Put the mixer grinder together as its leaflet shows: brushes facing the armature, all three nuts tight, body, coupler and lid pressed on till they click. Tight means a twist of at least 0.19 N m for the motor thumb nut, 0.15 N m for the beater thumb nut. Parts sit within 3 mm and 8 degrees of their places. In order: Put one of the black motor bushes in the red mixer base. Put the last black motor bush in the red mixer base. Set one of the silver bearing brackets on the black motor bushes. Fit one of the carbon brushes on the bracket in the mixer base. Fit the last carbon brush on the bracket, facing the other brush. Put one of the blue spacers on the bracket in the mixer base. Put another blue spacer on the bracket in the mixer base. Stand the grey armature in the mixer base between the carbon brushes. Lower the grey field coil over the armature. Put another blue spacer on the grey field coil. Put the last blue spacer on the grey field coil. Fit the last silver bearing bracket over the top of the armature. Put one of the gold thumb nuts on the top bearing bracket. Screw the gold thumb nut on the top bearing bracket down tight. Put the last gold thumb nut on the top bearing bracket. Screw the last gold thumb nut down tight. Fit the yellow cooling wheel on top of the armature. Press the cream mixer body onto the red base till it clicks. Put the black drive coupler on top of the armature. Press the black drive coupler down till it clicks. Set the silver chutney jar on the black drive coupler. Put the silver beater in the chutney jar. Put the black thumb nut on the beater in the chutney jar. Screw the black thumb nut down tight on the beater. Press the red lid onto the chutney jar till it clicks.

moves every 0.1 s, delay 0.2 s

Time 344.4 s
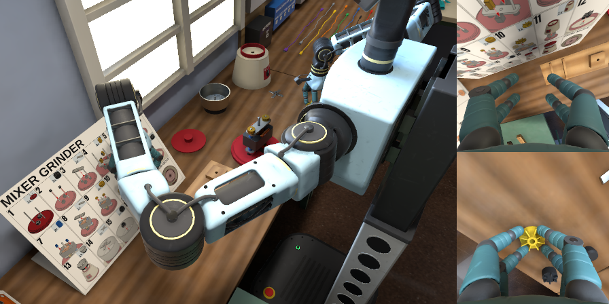C545 R583699518500600500473500596018t518479631i519513632m481522631r481485632e649606508 L448652386501600500576500565043t519530631i519470631m481471631r481530631e481609319

Ri500486494m500489496r500514494
hold
hold
R501498499
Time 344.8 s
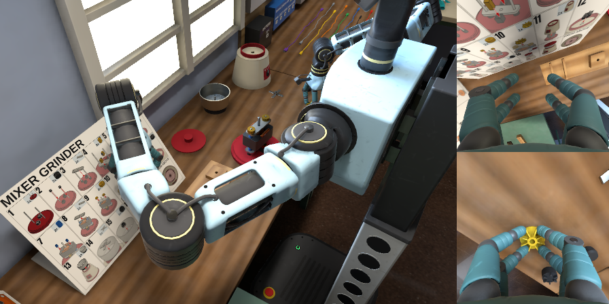C545 R583699518500600500473500596014t518483630i519513631m481516630r481485631e649606508 L448652386501600500576500565043t519530631i519470631m481471631r481530631e481609319

R500495499
R498488499
R494482498500499500500
R485474495500497500500
R475469492500495500500
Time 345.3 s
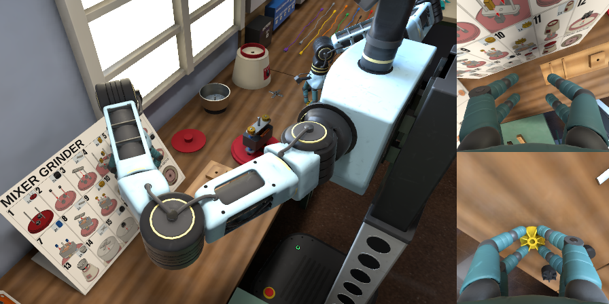C545 R583697518500600500473500596014t518483630i519513631m481516630r481485631e650606508 L448652386501600500576500565043t519530631i519470631m481471631r481530631e481609319

R462466487500493500500
R453466482500491500500
R448466476500489500500
R446467471500488500500
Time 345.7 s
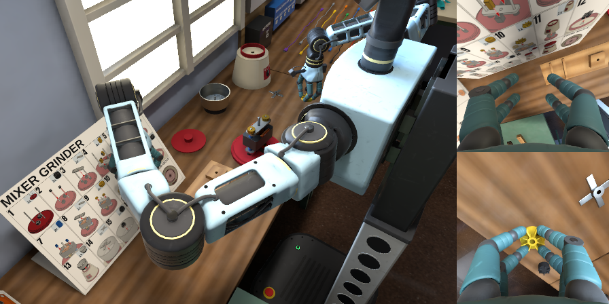C545 R574687516500600500468500595014t518483630i519513631m481516630r481485631e648607509 L448652386501600500576500565043t519530631i519470631m481471631r481530631e481609319

R448467465500488500500
R450468460500488500500e444514521
R454469455500487500500e440513517
R458470451500487500500e439508514
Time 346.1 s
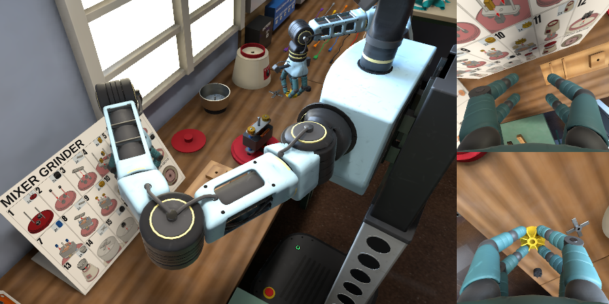C545 R557677507500600500456500590014t518483630i519513631m481516629r481485631e635613517 L448652386501600499576500565043t519530631i519470631m481471631r481530631e481609319

R462472446500487500500
R465473443500487500500
R468474441499487500500
R469475440499486501500
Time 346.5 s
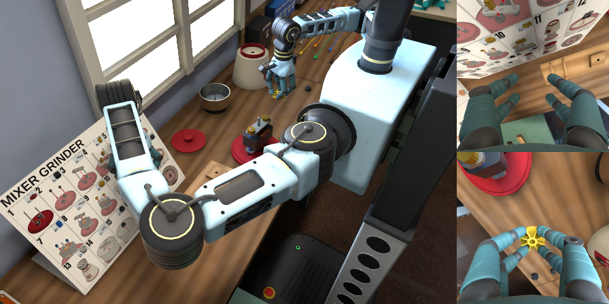C545 R544668491501600501444500583014t518483630i519513631m481516629r481485631e616617522 L448652386501600499576500565043t519530631i519470631m481471631r481530631e481609319

R470477439499486501500
R471480439499487501500
R474485444499488500500e439488482
R478490451500490500500e449485482
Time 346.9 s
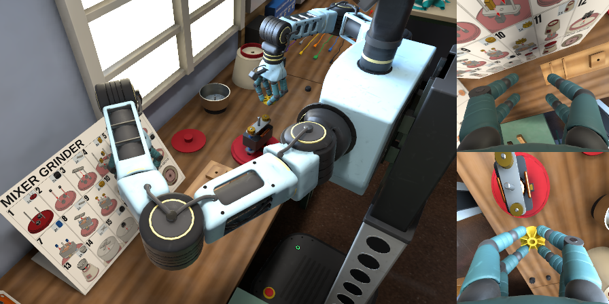C545 R533660472500600500432500573014t518483630i519513631m481516629r481485631e594618521 L448652386501600500576500565043t519530631i519470631m481471631r481530631e481609319

R484495464500492500500e463485485
R490498475500494501500e476492489
R495500487e488497494
R498500494e495501497
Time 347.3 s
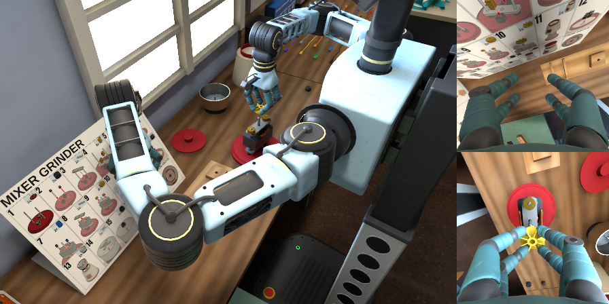C545 R526657457501600501424500565014t518483630i519513631m481516629r481485631e575614515 L448653386501600500576500565043t519530631i519470631m481471631r481530631e482609319

hold
hold
hold
hold
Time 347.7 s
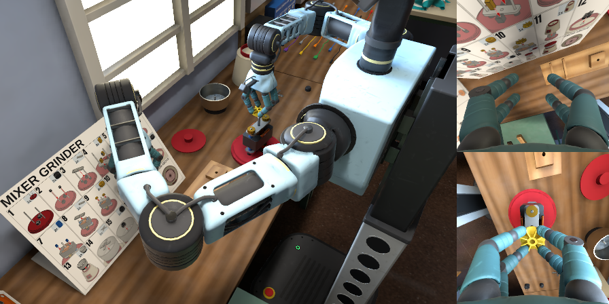C545 R525657455500600500423500564014t518483630i519513631m481516629r481485631e572613513 L448652386501600500576500565043t519530631i519470631m481471631r481530631e481609319

hold
hold
R502499501
hold
hold
R502500501
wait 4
R501501500
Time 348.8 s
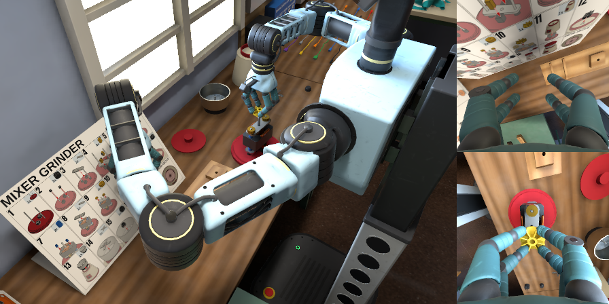C545 R525657455500600500423500564014t518483630i519513631m481516629r481485631e573614513 L448652386501600500576500565043t519530631i519470631m481471631r481530631e482609319

R501503500
R502505500
R502506500
R502506500
R502507500
R502507499
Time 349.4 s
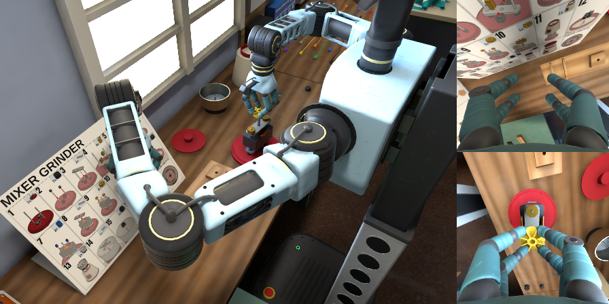C545 R525658455500600500423500564014t518483630i519513631m481516629r481485631e573614513 L448652386501600500576500565043t519530631i519470631m481471631r481530631e482609319

R502507500
R502507500
R501507500
R501507500
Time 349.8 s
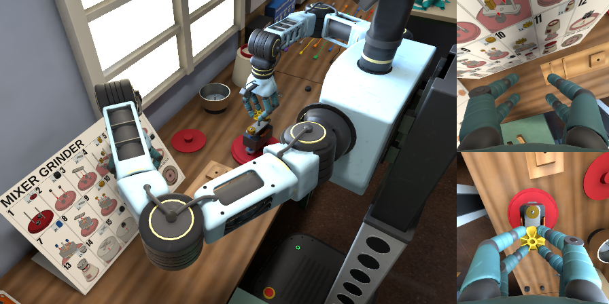C545 R525660455500600500423500564014t518483630i519513631m481516629r481485631e573615513 L448652386501600500576500565043t519530631i519470631m481471631r481530631e482609319

R501506500
R502505500
hold
hold
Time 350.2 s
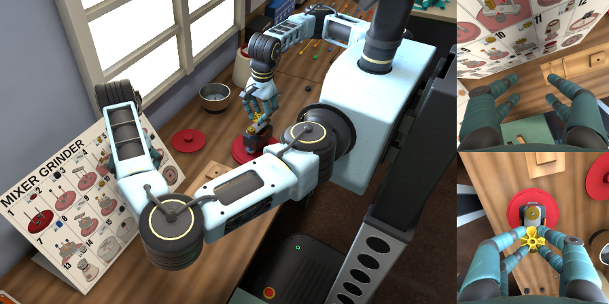C545 R525663455500600500423500564014t518483630i519513631m481516629r481485631e573616513 L448652386501600500576500565043t519530631i519470631m481471631r481530631e482609319

hold
R501500500
Rt501505498i499487494m499492497r499514494
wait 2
R501502500
R501504500499500500500
R501508500
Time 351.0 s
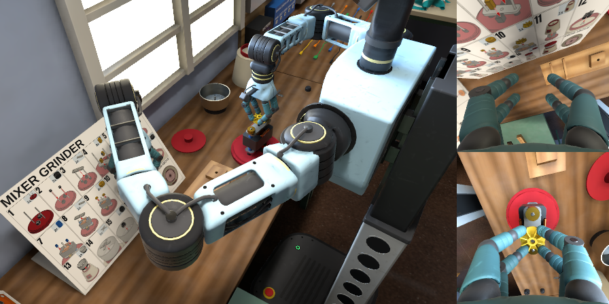C545 R525664455500600500423500564014t519483630i519513631m481516629r481485631e573617513 L448652386501600500576500565043t519530631i519470631m481471631r481530631e482609319

R502510500
R502512500500500500500
R501511500
R501509500
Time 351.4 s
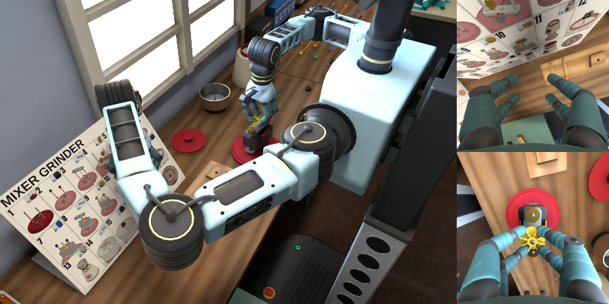C545 R525666455500600500423500564014t519483630i519513631m481516629r481485631e574618513 L448652386501600500576500565043t519530631i519470631m481471631r481530631e482609319

R501506500
hold
Rt500504499i499490496m499494498r499511496
Rt500501500i500497499m500498500r500504499
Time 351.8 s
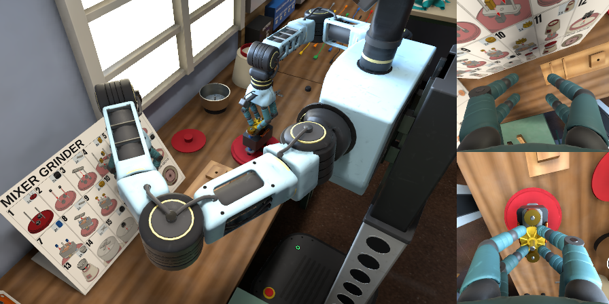C545 R525669455500600500423500564014t519483629i519513631m481516629r481485631e574619513 L448652386501600500576500565043t519530631i519470631m481471631r481530631e482609319

Rt500499500i500501500m500501500r500499500
Rt500497500i500503500m500503500r500497500
Rt500495500i500505500m500505500r500494500
Rt500488501i500517500m500513501r500485500
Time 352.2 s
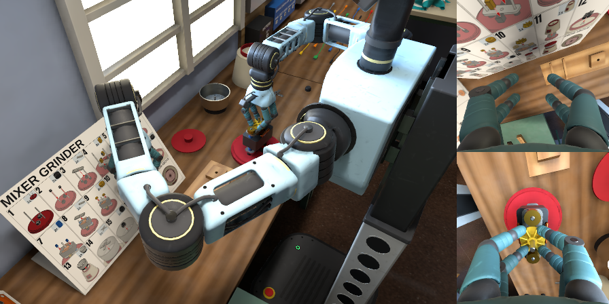C545 R525669455500600500423500564015t519482630i519514631m481516630r481485631e574619513 L448652386501600500576500565043t519530631i519470631m481471631r481530631e482609319

Rt500491501i500514500m500510501r500487500
Ri500510500r500491500
Rt499499500
hold
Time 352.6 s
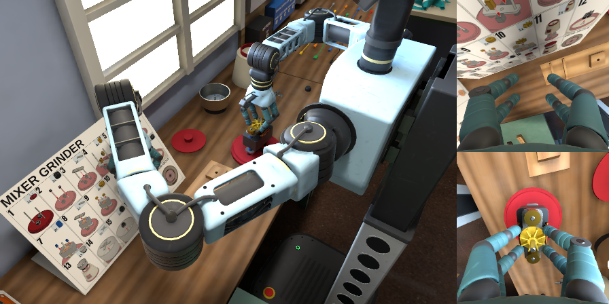C545 R525669455500600500423500564037t519472631i519526631m481526631r481474632e574619513 L448652386501600500576500565043t519530631i519470631m481471631r481530631e482609319

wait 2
R501497500
R501493501
R502487506500502500500
R502482513500504500500t500494501i500506500m500507501r500494500
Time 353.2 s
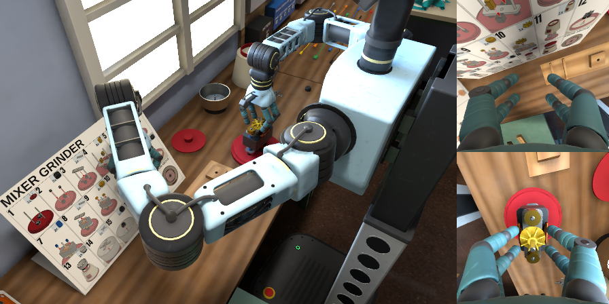C545 R525669455500600500423500564041t518471631i519529631m481528631r481471631e574619513 L448652386501600500576500565043t519530631i519470631m481471631r481530631e482609319

R502479525500507500500t500482501i500518500m500519501r500482500
R502479538500511500500t500471500i500529500m500530500r500471500
R502483551500515500500t500474499i500527499m500527499r500474499
R503488562500518500500t500484499i500518499m500518499
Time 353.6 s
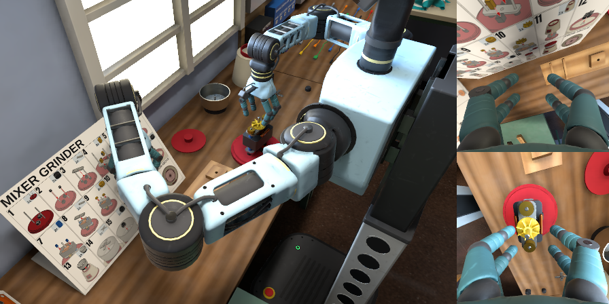C545 R525664459500600500426500567061t518461632i519538632m481538632r481462632e576617515 L448652386501600500576499565043t519530631i519470631m481471631r481530631e482609319

R503491568501519500500r500492499
R503492571501520500500
R503492572501521500500
R502493573501521500500
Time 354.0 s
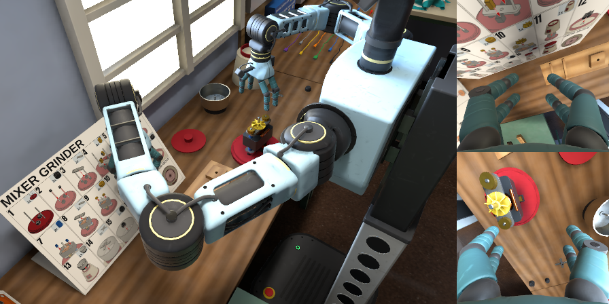C545 R525660478500600499440501580104t518440631i519560631m481560631r481440631e588615520 L448652386501600500576500565043t519530631i519470631m481471631r481530631e482609319

R503494573501521500500
R503494573501521500500
R503495573501521500500
R503497572501521500500
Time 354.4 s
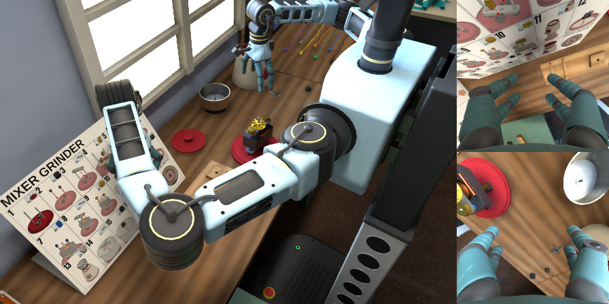C545 R526658501500600499460501592105t518439631i519560631m481561631r481439631e598613522 L448652386501600500576500565043t519530631i519470631m481471631r481530631e482609319

R502499572501521500500
R502500572501521500500
R502502572501521500500
R502504572502521500500
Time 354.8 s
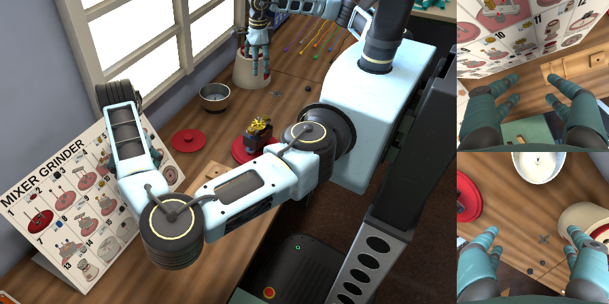C545 R526657524501600499482501598105t518439631i519560631m481561631r481439631e602612522 L448652386501600500576500565043t519530631i519470631m481471631r481530631e482609319

R503505572502521500500
R503506571502520500500
R503506564502518500500
R501506555502516501500
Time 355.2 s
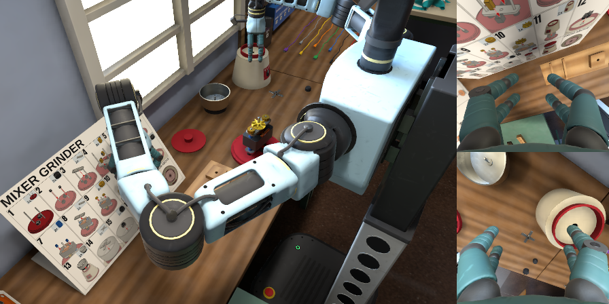C545 R527658547501600498505502600105t518439631i519560631m481561631r481439631e599612522 L448652386501600500576500565043t519530631i519470631m481471631r481530631e482609319

R501505541502512501500
R501504528502508500500
R501502516
R500501507502502500500
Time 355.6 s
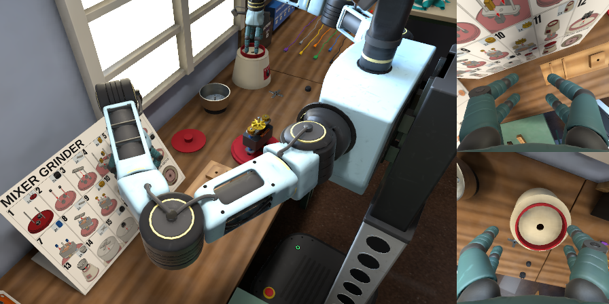C545 R527660565500600498522502597105t518439631i519560631m481561631r481439631e590611520 L448652386501600500576500565043t519530631i519470631m481471631r481530631e482609319

hold
hold
hold
hold
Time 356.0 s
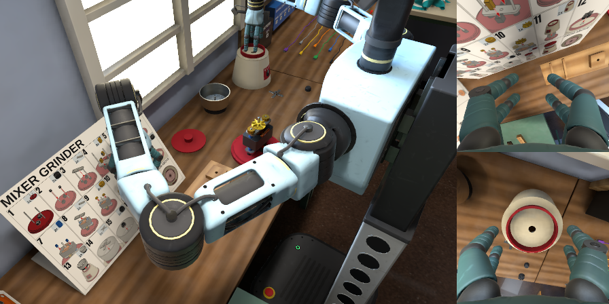C545 R527660568500600500525500597105t518439631i519560631m481561631r481439631e587611520 L448652386501600500576500565043t519530631i519470631m481471631r481530631e482609319

R501499499
R501499498
hold
R501499498
R501499498
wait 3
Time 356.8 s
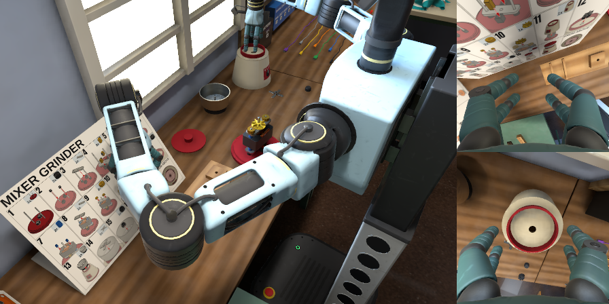C545 R527660567500600500525500597105t518439631i519560631m481561631r481439631e587611520 L448652386501600500576500565043t519530631i519470631m481471631r481530631e482609319

R501502499
R501504499
R500510499
R500514499
R500517499
R500517499
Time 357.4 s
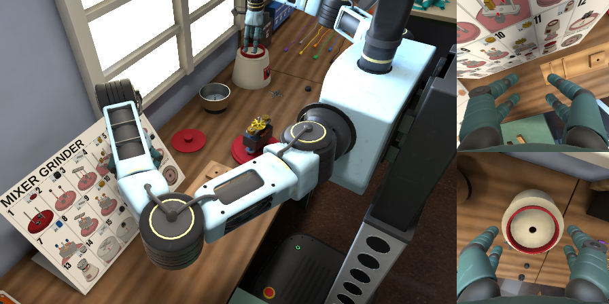C545 R527661567500600500525500597105t518439631i519560631m481561631r481439631e587611520 L448652386501600500576500565043t519530631i519470631m481471631r481530631e482609319

R501513499
R501509499
hold
hold
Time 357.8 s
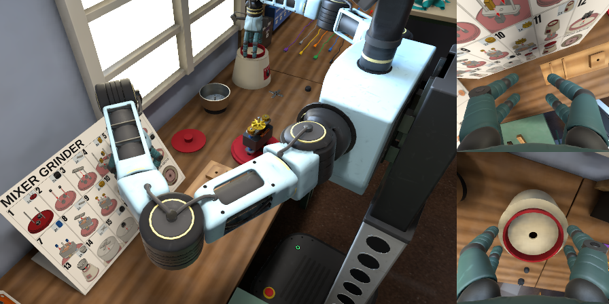C545 R526667567500600500525500597105t518439631i519560631m481561631r481439631e587613519 L448652386501600500576500565043t519530631i519470631m481471631r481530631e482609319

hold
Rt500506500i500494500m500494500r500506500
Rt500512500i500488500m500488500r500512500
Rt500512500i500488500r500512500
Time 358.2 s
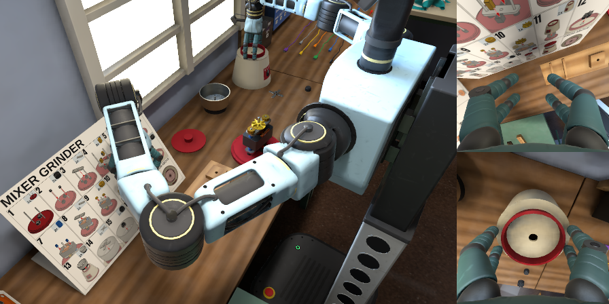C545 R526668567500600500525500597105t518439631i519560631m481561631r481439631e587614519 L448652386501600500576500565043t519530631i519470631m481471631r481530631e482609319

Rt500506500i500490500m500490500r500510500
Rt500507501i500488502m500487502r500511502
Rt500521501i500467500m500466500r500532500
Rt500535498i500448492m500448492r500551492
Rt500535497i500447490m500447491r500552490
hold
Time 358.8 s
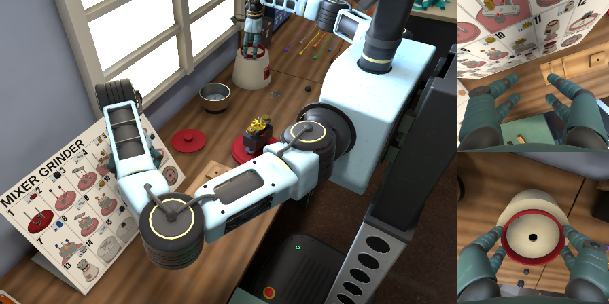C545 R526668567500600500525500597085t519449631i519551632m481552632r481449632e587614519 L448652386501600500576500565043t519530631i519470631m481471631r481530631e482609319

hold
R501497499
R501494499
R501486495
R501478490
R501470478500501500500
R501465465500502500500
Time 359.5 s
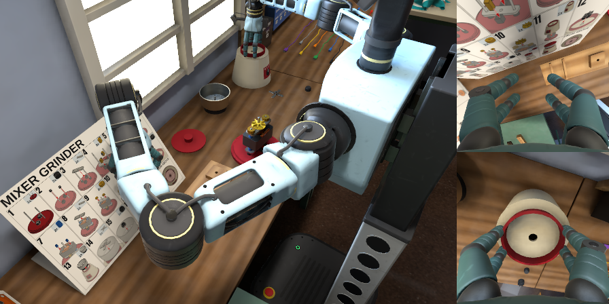C545 R526666567500600500525500597084t519450631i519550632m481551632r481450632e587613520 L448652386501600500576500565043t519530631i519470631m481471631r481530631e482609319

R501463451
R501464440499503500500
R501466433499503500500e521491504
R501467429499503500500
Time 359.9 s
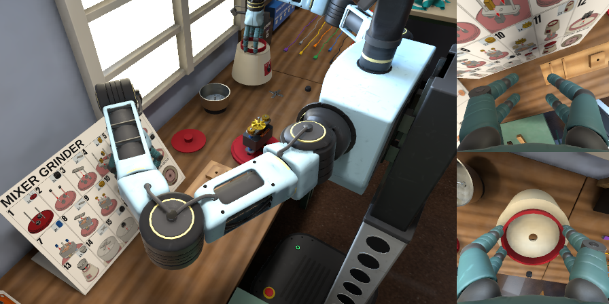C545 R526656556500600501526499596084t519450631i519550632m481551632r481450632e593611521 L448652386501600500576500565043t519530631i519470631m481471631r481530631e482609319

R501469427499503499500
R501470426499503499500
R500471426498503499500
R500472426498503499500e493488499
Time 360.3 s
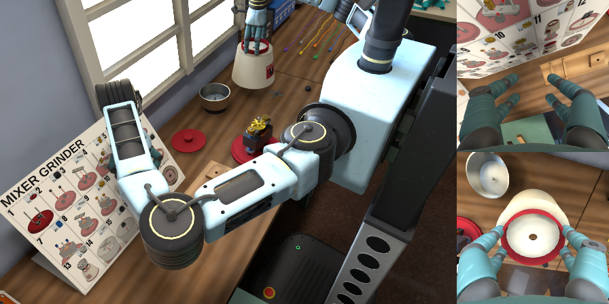C545 R526646534500600501530499595084t519450631i519550632m481551632r481450632e600608522 L448652386501600500576500565043t519530631i519470631m481471631r481530631e482609319

R500473425499503500500e489481498 Le498501501
R500473425499503500500e486474496
R501474425499503500500e482472494
R501474425499503499500e479469492
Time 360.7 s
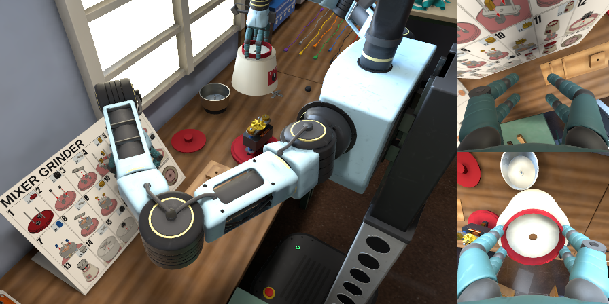C545 R525637511500600501533499594084t519450631i519550632m481551632r481450632e599605522 L448652386501600500576500565043t519530631i519470631m481471631r481530631e482609319

R501475425499503499500e474471490
R501478425499503499500e469473487
R501483424499503500500
R501488425499503500500
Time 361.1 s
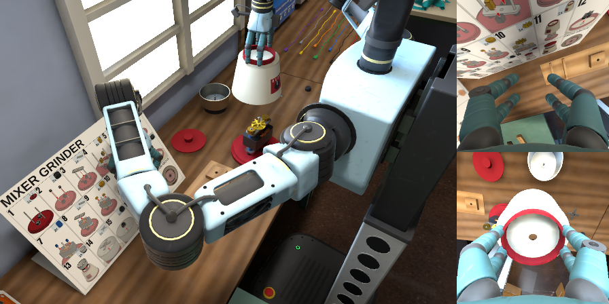C545 R525629488500600501536499593084t519450631i519550632m481551632r481450632e593596520 L448652386501600500576500565043t519530631i519470631m481471631r481530631e481610319

R501493430499503500500
R501497438498503500500
R501500453
R501502468
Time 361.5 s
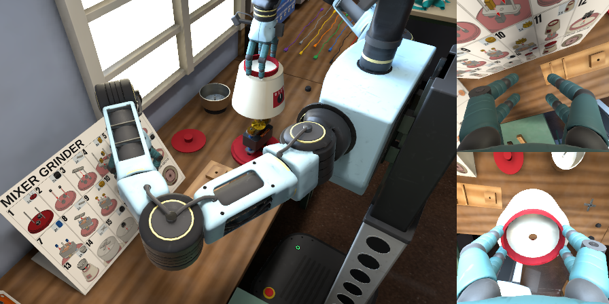C545 R525626465500600501540499592084t519450631i519550632m481551632r481450632e582589515 L448652386501600500576500565043t519530631i519470631m481471631r481530631e482610319

R501501483499501500500i501448490m501448490r501551490
R502500492i501448490m501448490r501551490
Ri501448490m501448490r501551490
Ri501448490m501448490r501551490
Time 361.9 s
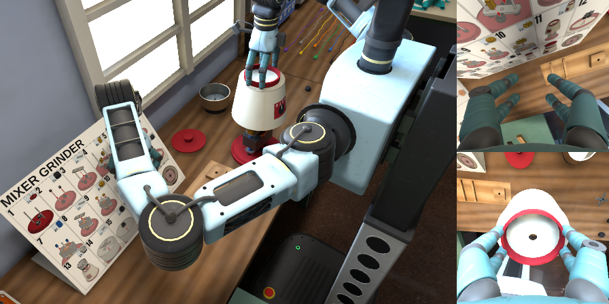C545 R525626455500600500541500591084t519450631i519550632m481551632r481450632e575587511 L448652386501600500576500565043t519530631i519470631m481471631r481530631e481610319

Ri501448490m501448490r501551490
Ri501448490m501448490r501551490
Ri502448490m502448490r502551490
Ri502448490m502448490r502551490
R502500501i502448490m502448490r502551490
Ri502448490m502448490r502551490
Ri502448490m502448490r502551490
R501499501i502448490m502448490r502551490
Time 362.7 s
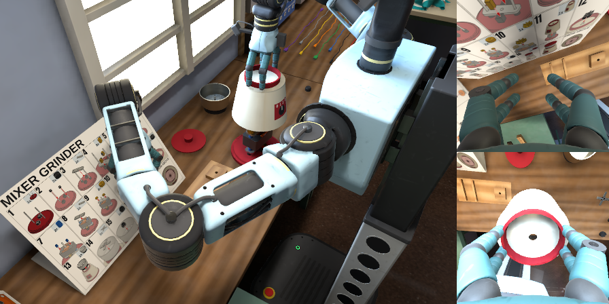C545 R525626454500600500541500591084t519450631i519550632m481551632r481450632e574587511 L448652386501600500576500565043t519530631i519470631m481471631r481530631e482610319

Ri502448490m502448490r502551490
Ri502448490m502448490r502551490
Ri502448490m502448490r502551490
R502500500i502448490m502448490r502551490
R502502500i502448490m502448490r502551490
R502508500i502448490m502448490r502551490
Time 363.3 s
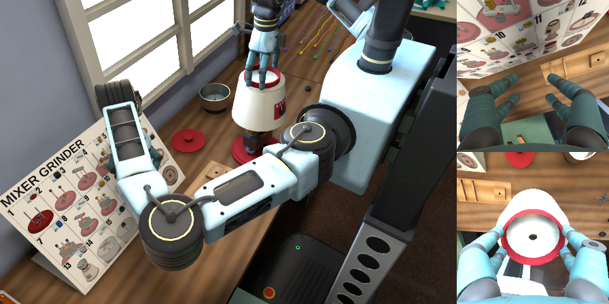C545 R525627455500600500541500591084t519450631i519550632m481551632r481450632e575587511 L448652386501600500576500565043t519530631i519470631m481471631r481530631e482610319

R502515500i502448490m502448490r502551490
R502523500i502448490m502448490r502551490
R502529500i502448490m502448490r502551490
R503534500i502448490m502448490r502551490
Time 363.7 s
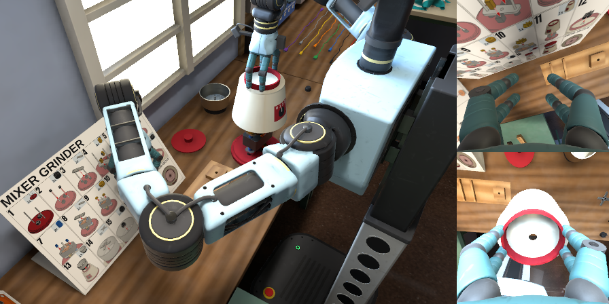C545 R525629454500600500541500591084t519450631i519550632m481551632r481450632e574588511 L448652386501600500576500565043t519530631i519470631m481471631r481530631e482610319

R502537501i502448490m502448490r502551490
R502539501i502448490m502448490r502551490e500516504
R502539501i502449490m502448490r502551490e500514503
R502538500i502449490m503448490r503551490
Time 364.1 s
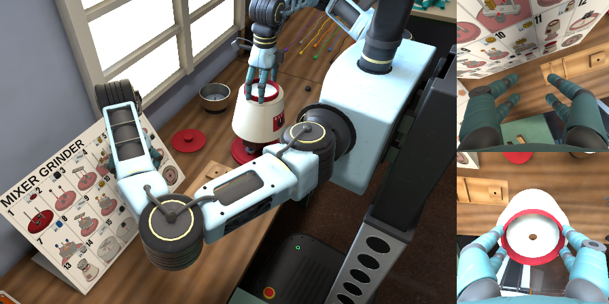C545 R525639454500600500541500591084t519450631i519550632m481551632r481450632e574593512 L448652386501600500576500565043t519530631i519470631m481471631r481530631e482610319

R502534500i503448490m503448490r503551490
R502528500t498534497i503448490m503448490r503551490
R502520500i503449490m503448490r503551490
R502512500i503449490m503448490r503551490
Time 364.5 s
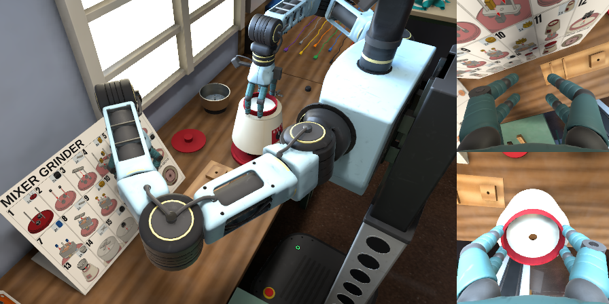C545 R525652455500600500541500591084t519450631i519550632m481551632r481450632e574598513 L448652386501600500576500565043t519530631i519470631m481471631r481530631e482610319

Ri503449490m503448490r503551490
Ri503449490m503448490r503551490
R501500500i503449490m503448490r503551490
Ri503449490m503448490r503551490
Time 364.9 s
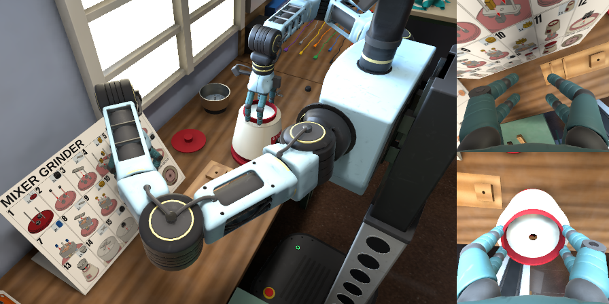C545 R525657455500600500541500591084t519450631i519550632m481551632r481450632e574600514 L448652386501600500576500565043t519530631i519470631m481471631r481530631e482610319

Ri503449490m503448490r503551490
Ri503449490m503448490r503551490
R502500500i503449490m503448490r503551490
R502501500i503449490m503448490r503551490
R502504500i503449490m503448490r503551490
R501505500i503449490m503448490r503551490
R501506500i503449490m503448490r503551490
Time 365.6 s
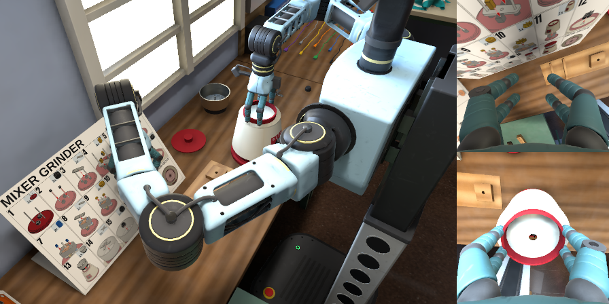C545 R525658455500600500541500591084t519450631i519550632m481551632r481450632e574600514 L448652386501600500576500565043t519530631i519470631m481471631r481530631e482610319

R501506500i503449490m503448490r503551490
R502506500i503449490m503448490r503551490
R502506500i503449490m503448490r503551490
R502507500i503449490m503448490r503551490
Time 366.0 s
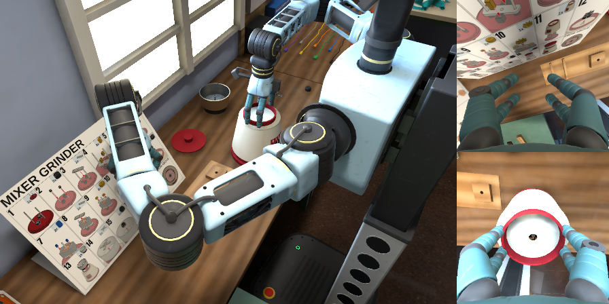C545 R525660455500600500541500591084t519450631i519550632m481551632r481450632e574601514 L448652386501600500576500565043t519530631i519470631m481471631r481530631e482610319

R501507500i503449490m503448490r503551490
R501507500i503449490m503448490r503551490
R501506500i503449490m503448490r503551490
R502505500i503449490m503448490r503551490
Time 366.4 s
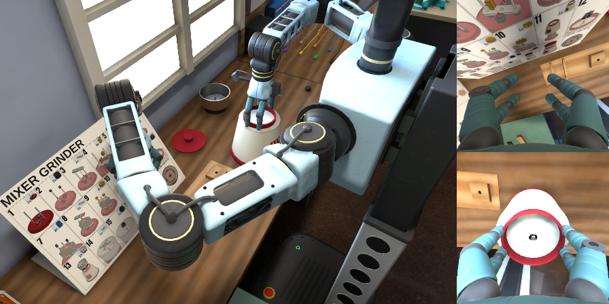C545 R525662454500600500541500591084t519450631i519550632m481551632r481450632e574603514 L448652386501600500576500565043t519530631i519470631m481471631r481530631e482610319

R502504500i503449490m503448490r503551490
Ri503449490m503448490r503551490
Ri503449490m503448490r503550490
Ri503449490m503448490r503550490
